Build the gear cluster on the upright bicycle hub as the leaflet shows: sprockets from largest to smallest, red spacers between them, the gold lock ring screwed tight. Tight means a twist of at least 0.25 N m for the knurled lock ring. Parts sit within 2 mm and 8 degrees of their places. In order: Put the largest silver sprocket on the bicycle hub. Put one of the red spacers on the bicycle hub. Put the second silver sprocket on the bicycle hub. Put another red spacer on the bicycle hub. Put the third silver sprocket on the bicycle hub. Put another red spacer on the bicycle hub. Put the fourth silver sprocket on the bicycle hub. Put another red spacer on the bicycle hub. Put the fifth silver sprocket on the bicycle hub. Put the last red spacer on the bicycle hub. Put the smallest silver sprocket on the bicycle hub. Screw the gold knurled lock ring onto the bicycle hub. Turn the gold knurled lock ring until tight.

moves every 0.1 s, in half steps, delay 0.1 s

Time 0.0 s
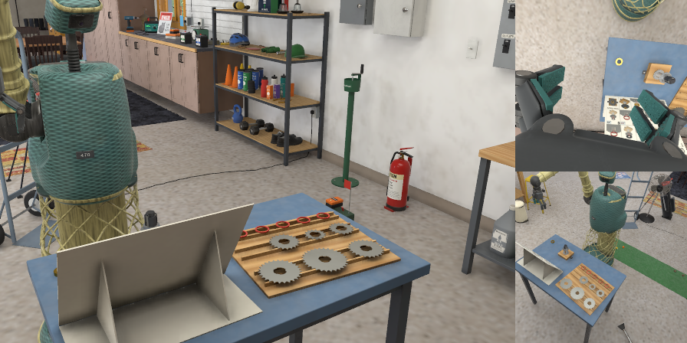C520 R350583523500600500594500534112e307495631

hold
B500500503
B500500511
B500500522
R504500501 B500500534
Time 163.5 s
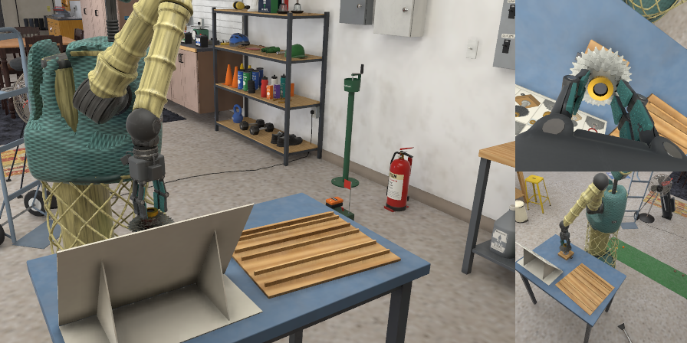C520 R429644558500600500566500575049e449488623

R500500500500396500500
R500498500500396500500
R500498500498408500500e436476463
R500498502498428500500
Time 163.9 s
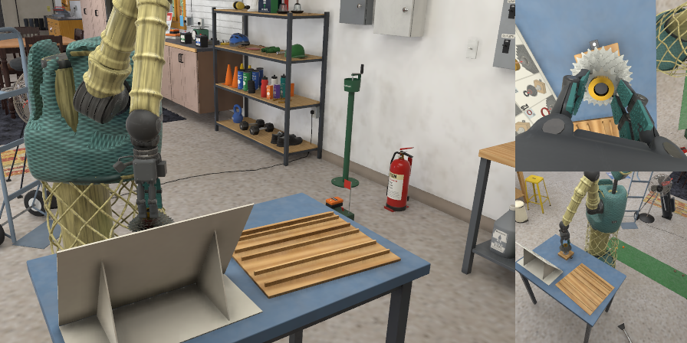C520 R429644558500600500492500600049e431479612

R500500502500454500500
R500500502500482500500
hold
hold
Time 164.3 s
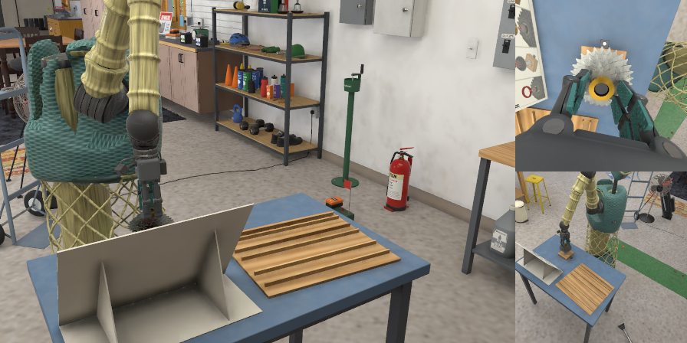C520 R429644558500600500464500593049e424477608

hold
hold
R498500500500524500484
R498500500500552500500e539510523
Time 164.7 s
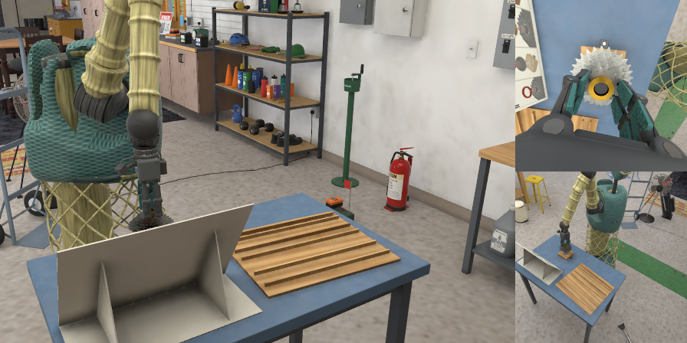C520 R429644558500600500467500594049e424477608

R500498502500578500500
R502498502500596500500
R502498502502604500500e583534550
R502498502502604500495
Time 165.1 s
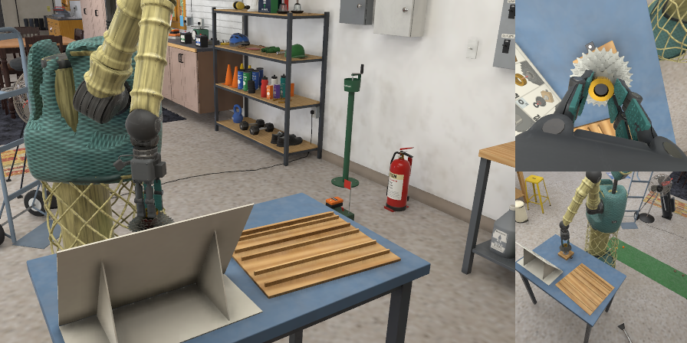C520 R429644557500600500529500596037e435481615

R502498502500604502500e588546555
R503498504500604500500e587552553
R503498504500604500500
R503498504502604500500e573556543
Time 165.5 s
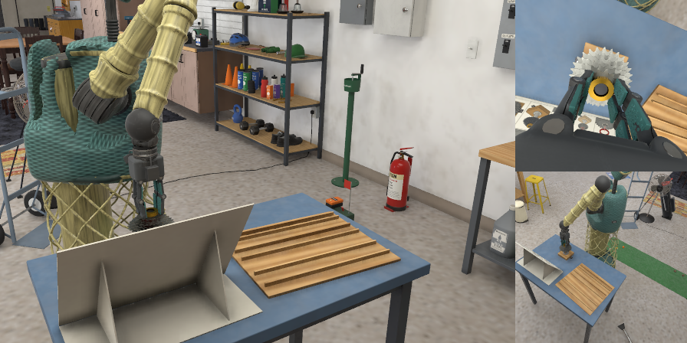C520 R429644557501600500589500545037e453490626

R503498504502604500500
R503498504500604502500e560556538
R503498504502604500500e555554532
R503500504502604500500
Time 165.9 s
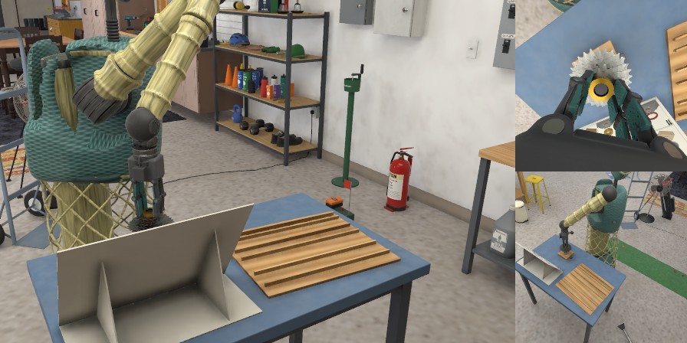C520 R428644557500600500594500466037e468502634

R503500504502604500500e544550526
R503500504500604500500
R505500503502604500500e535544522
R505500503502604500500
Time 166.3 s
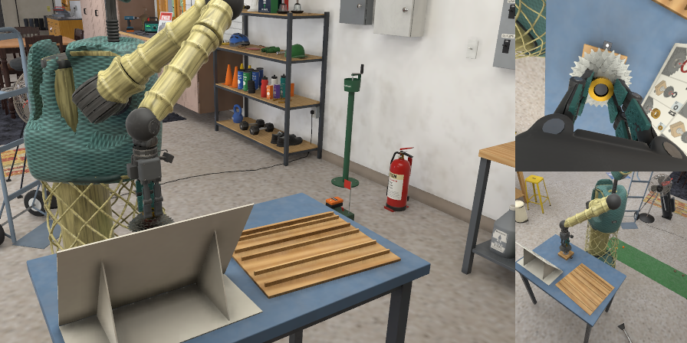C520 R428644557500600499541499409037e477513640

R505500503502604500500e528540517
R503500504502604500500
R503500504502602500500e525538512
R503500504502600500500
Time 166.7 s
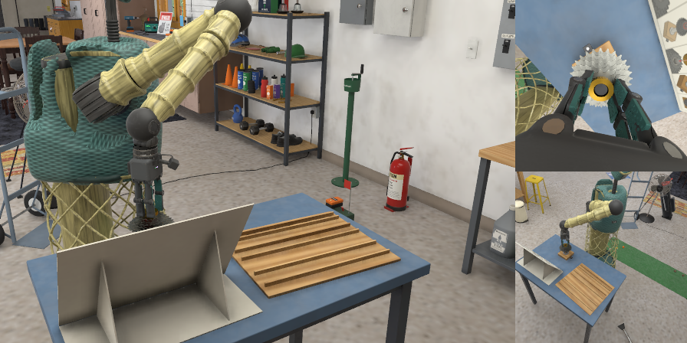C520 R428644557500600500463500407037e483522643

R505500503502598500500e520534510
R503500504502600500500
R503500504502600498500e518532509
R503500504502598498500
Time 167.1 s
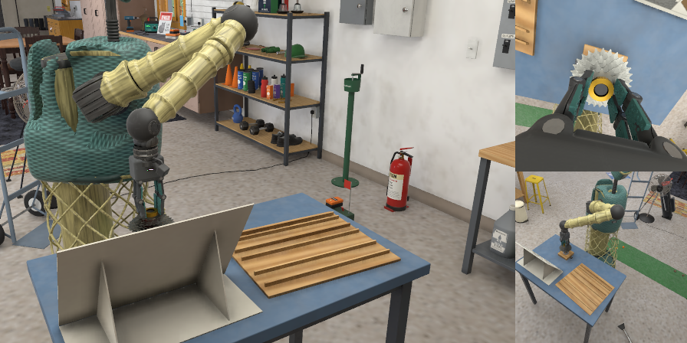C520 R428645557500600500409500459037e488530646

R505500503502586500500
R505500503502568500513e509518506
R505500503500524500500
R503500504500474500500
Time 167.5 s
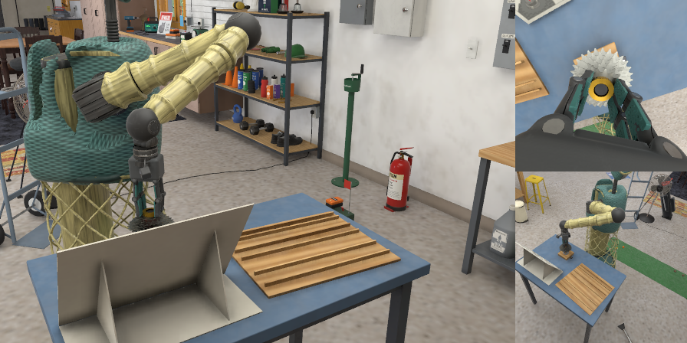C520 R429645557500600500401500515042e491536647

R498498502500436500500e488476492
R496498501500412500500e486474490
R498500500500400500500e486472490
R500500502500398500500e484470489
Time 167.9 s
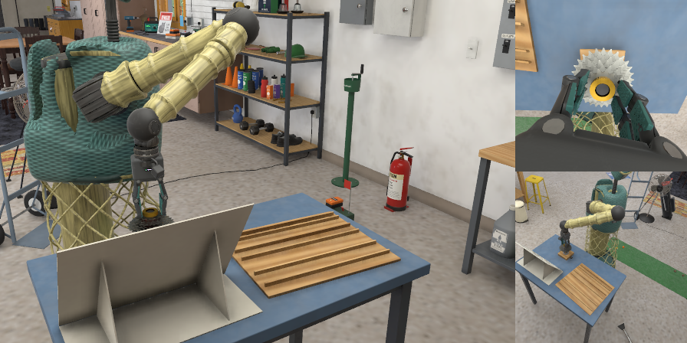C520 R429645558500600500407500463050e489532647

R500498500500400500500e482468489
R498498500500400500500e482466489
R500498500500398500500e479464488
R500500502500400500500e479464488
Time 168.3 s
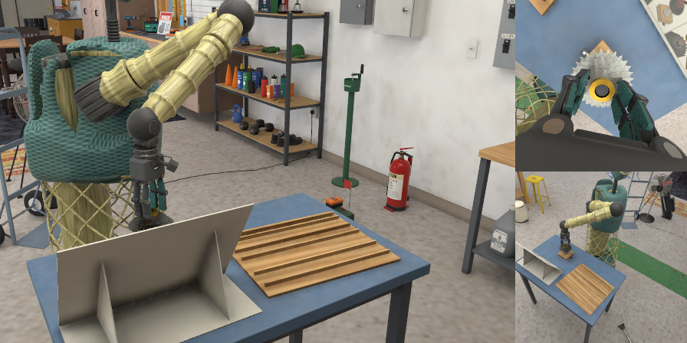C520 R429645558500600500460500408050e485525644

R500500502498400500500e475464488
R498498500498398500500e473462487
R498498500500398500500e472460483
R500500500500398500500e468458482
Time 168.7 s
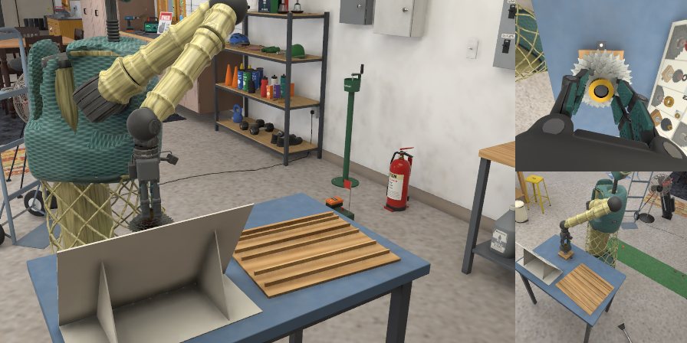C520 R429645558500600500536500407050e480516641

R500500500500396500500e466456480
R500498502500394500500e461454479
R500498500498394500500
R500498500498394500500e452450474
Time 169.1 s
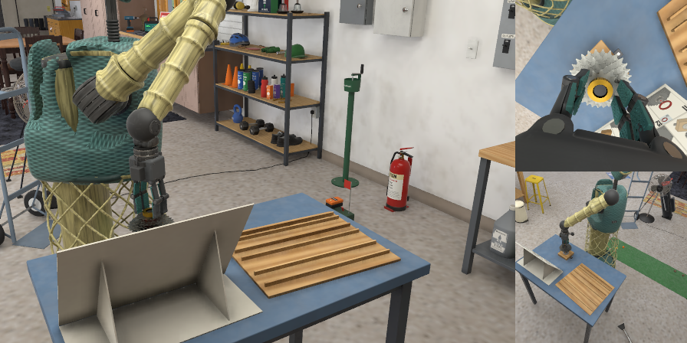C520 R429645558500600500592500462050e472507636

R498498500500394500500
R500498502500394500500e443450466
R500498500500394500500
R500500500498394500500e432452462
